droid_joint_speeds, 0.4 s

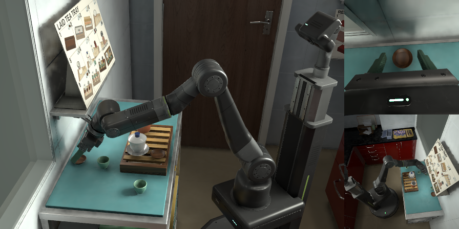R joints 16 37 72 -13 38 22, 683 -278 55, 51 -29 -81, -50 -87 0, 77. Torso joints 247. Base. Camera 884 890 927, -39 -76 -52, -90 44 2

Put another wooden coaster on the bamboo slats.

[0.00, 0.00, 0.02, 0.00, -0.02, 0.00, 0.30, 0.000, 0.000, 0.000, 0.000]
